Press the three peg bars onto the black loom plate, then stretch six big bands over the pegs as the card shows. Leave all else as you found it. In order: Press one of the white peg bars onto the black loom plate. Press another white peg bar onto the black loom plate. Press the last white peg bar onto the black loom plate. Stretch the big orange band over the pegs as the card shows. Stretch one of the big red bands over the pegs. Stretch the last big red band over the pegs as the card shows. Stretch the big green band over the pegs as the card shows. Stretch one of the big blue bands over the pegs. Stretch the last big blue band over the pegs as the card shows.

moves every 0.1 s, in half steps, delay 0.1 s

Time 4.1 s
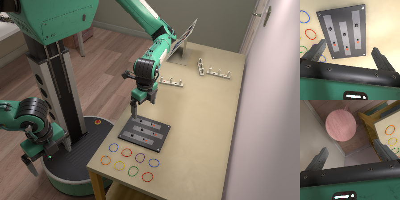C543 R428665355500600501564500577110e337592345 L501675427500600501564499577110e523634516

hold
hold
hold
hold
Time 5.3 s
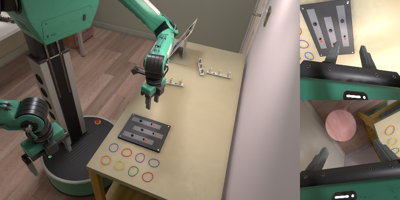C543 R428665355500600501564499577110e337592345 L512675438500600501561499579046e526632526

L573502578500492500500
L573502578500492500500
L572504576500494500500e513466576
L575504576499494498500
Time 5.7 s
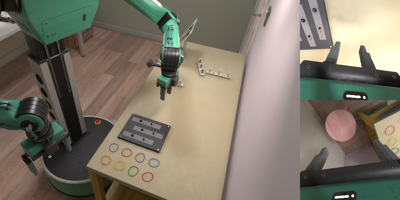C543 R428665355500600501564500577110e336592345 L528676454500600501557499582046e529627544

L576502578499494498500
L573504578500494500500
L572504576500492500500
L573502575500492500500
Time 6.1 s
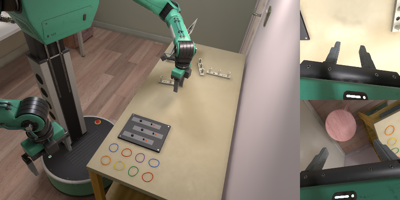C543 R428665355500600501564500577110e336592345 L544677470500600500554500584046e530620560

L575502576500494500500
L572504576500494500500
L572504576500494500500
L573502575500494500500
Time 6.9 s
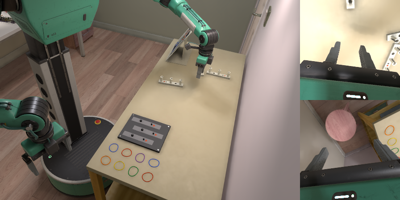C543 R428665355500600501564500577110e337592345 L576679502500600500545500589046e529606579

L572504576500494500500
L573502575502494499500
L570502574502492499500
L569502573499492498500
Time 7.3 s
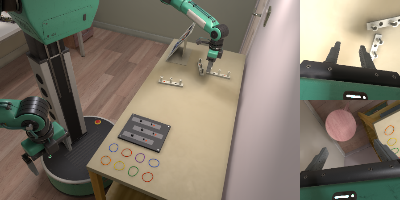C543 R428664355500600501564500577110e337592345 L595680520499600500540500592046e529603582

L562502566499494498500
L555502558502496499500
L544500547502496499500
L534500537
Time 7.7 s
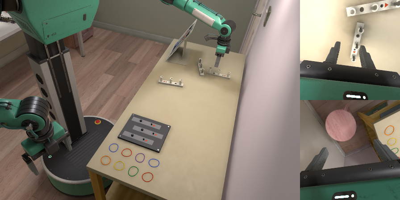C543 R428664355500600501564500577110e337592345 L606681531499600500536500593046e530603581

L522498526
L511498514502498499500
L503498508
L500498503
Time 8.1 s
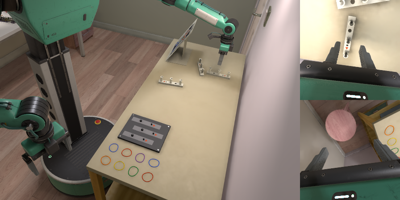C543 R428664355500600501564500577110e337592345 L611681536500600500535500594046e531603578

hold
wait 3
L496496501
hold
L496496501
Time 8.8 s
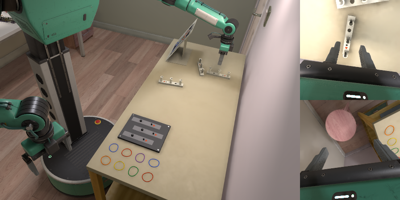C543 R428664355500600501564500577110e337592345 L611681536500600500535500594046e531603579

hold
hold
hold
L502510496
L505528494
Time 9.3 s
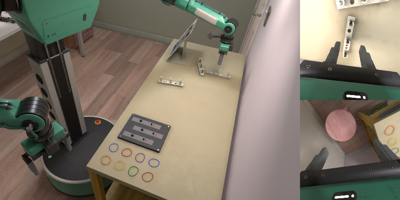C543 R428664355500600501564500577110e337592345 L611681536500600500535500594046e531603579

L508550491
L510564490499500498500
L507570492
L502566499
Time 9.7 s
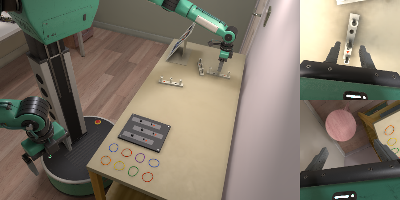C543 R428665355500600501564500577110e337592345 L613693534500600500535500594046e532609572

L498550501
L497530500
L497512500
hold
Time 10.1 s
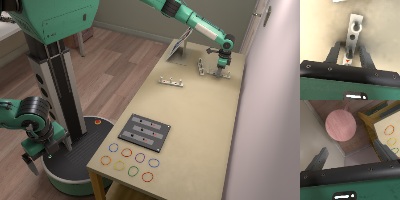C543 R428664355500600501564500577110e336592345 L613703534500600500535500594046e532615565

L498498501
L498498501500500500466
hold
L497498500
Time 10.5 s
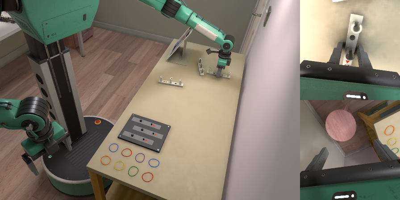C543 R428664355500600501564500577110e336592345 L613703534500600500535500594025e532615565

hold
hold
hold
L498482501
L497462500e504480515
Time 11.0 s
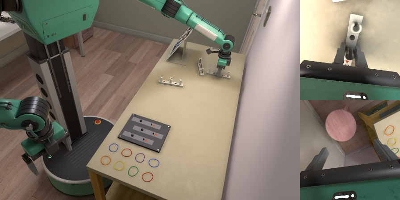C543 R428665355500600501564500577110e336592345 L613702534500600500535500594022e532614566

L496438498e505468529
L491422492
L472430471
L450448445
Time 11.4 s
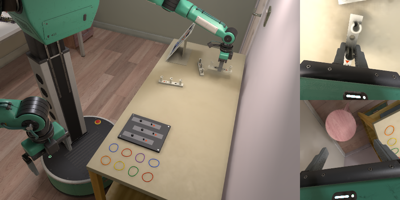C543 R428664355500600501564500577110e336592345 L612690533501600500535500594022e532609572

L435474429
L430490423
L427498420
L427500422498502501500
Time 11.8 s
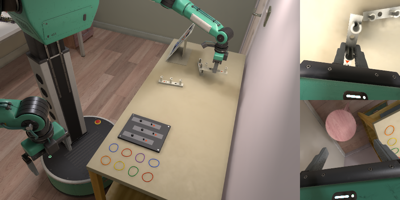C543 R428664355500600501564500577110e337592345 L596686515501600500535500594022e530607577

L427498422e500512487
L426496421e502514480
L427496420e503518475
L427498420
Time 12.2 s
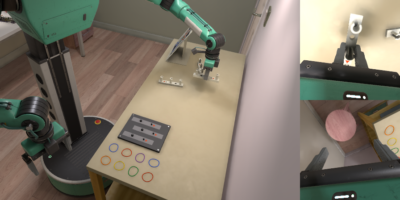C543 R428664355500600501564500577110e337592345 L583685500500600500536500593022e530609575

L429498421
L429498421
L429498421498502501500
L427498422
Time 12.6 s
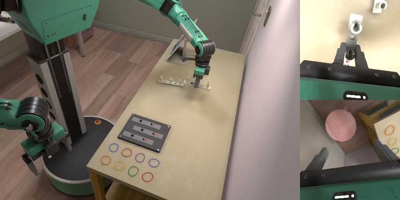C543 R428665355500600501564500577110e337592345 L567686483500600500536500593022e530615569

L428498424
L427498422
L427498422e502528438
L429498421500502500500
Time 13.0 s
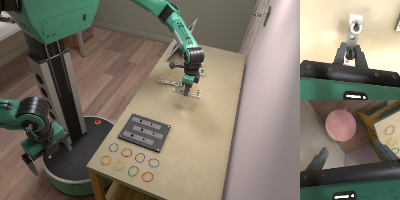C543 R428665355500600501564500577110e337592345 L552686466500600499536500593022e529622558

L429496421
L427498422
L427498422
L427496422
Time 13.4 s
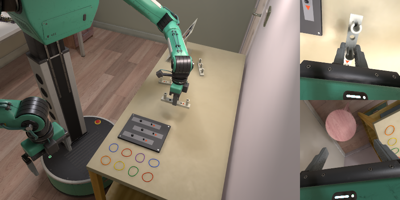C543 R428665355500600501564500577110e336592345 L535685447500600500537500593022e528630540

L430496423
L430498423
L428500424500502500500e481514416
L430500426
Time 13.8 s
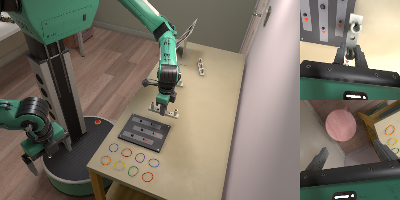C543 R428665355500600501564500577110e336592345 L519686430500600500538500593022e523635523

L438506434
L450518448
L468532469
L486538488
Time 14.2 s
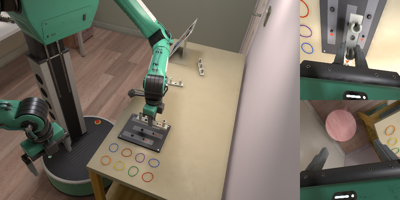C543 R427665354500600501564500577110e337592345 L508690418500600500538500593022e517638511

L496532498
L498518501
L500508503
hold
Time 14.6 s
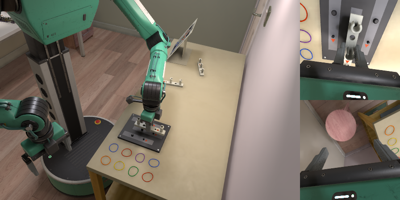C543 R428665355500600501564500577110e337592345 L508695417500600500538500593022e516639510

hold
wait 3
L501498504
hold
L501498504
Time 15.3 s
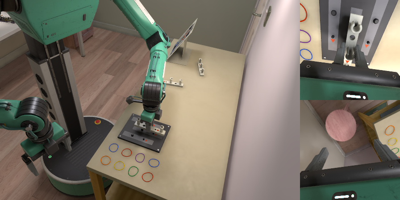C543 R428665355500600501564500577110e337592345 L508695418500600500538500593022e516639511

hold
hold
L495504504
L489512506
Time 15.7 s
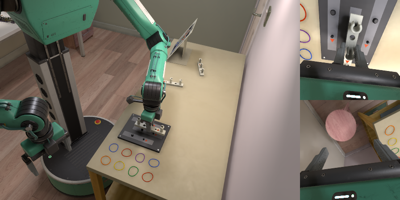C543 R428665355500600501564500577110e337592345 L508695418500600500538500593022e516639511

L489518506
L492522506
L495522504
L500522503
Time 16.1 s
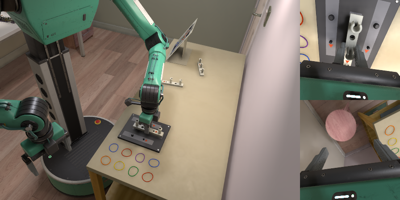C543 R428665355500600501564500577110e337592345 L506700419500600500538500593022e514641511

L500522503
L500524503
L500530503
L500534503e497504500
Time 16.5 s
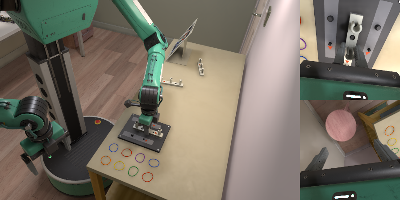C543 R427664355500600501564500577110e337592345 L506701418501600500538500593022e513641511

L500536503
hold
hold
L501514504
L501496504
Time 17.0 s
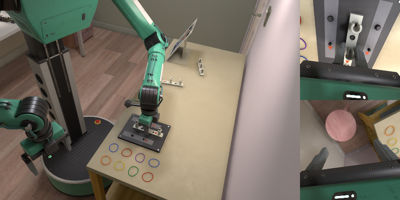C543 R427665355500600501564500577110e337592345 L506701418501600500538500593022e514641511

L500492503
hold
hold
hold
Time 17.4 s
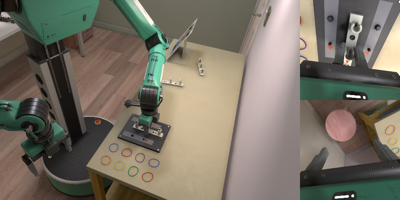C543 R428665354500600501564500577110e337592345 L506701419501600500538500593022e514641511

L501494502500500500512
L501496502
hold
hold
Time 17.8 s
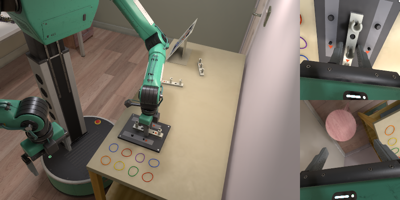C543 R427664355500600501564500577110e336592345 L506701418501600500538500593034e514641511

hold
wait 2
L498482504
L500464503
L502446503
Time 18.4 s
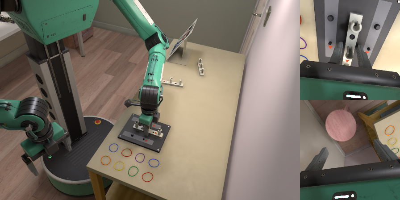C543 R428665355500600501564500577110e337592345 L506698419501600500538500593034e515640511

L505438509500502500500
L520444532501508502500
L539456556504516505500
L556476575504520505500e542470564
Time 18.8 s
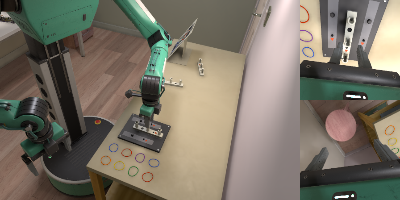C543 R427665355500600501564499577110e337592345 L508688421500600500540500592034e518638514

L562492586504522505512
L564500592505524506500
L564500592505526506500
L566500591505524506500
